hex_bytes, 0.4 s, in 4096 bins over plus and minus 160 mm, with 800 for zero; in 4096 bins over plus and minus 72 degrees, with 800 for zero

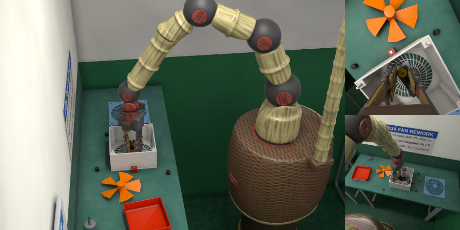R -156 1285 1541, 0 100 0, -92 0 40, 30. Base. Camera 1344, 0 59 81, 100 0 0

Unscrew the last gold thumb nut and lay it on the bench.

8067FF7FD801805D49C59800800800
